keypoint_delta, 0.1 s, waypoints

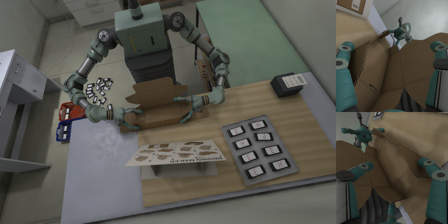R -298 866 391, 86 49 13, -49 87 -8, 116, tips 0 -54 147, 62 36 147, -62 36 147. L -52 849 430, -99 9 -15, -9 -100 -1, 142, tips 0 93 140, 80 -46 141, -79 -46 140. Base. Camera 1785, -12 90 42, 99 13 0

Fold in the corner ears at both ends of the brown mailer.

R503503500469556496531446505t500522497i459476498m541477498 L500500500501499501501499501t500500500i498501500m502501501 B500500500
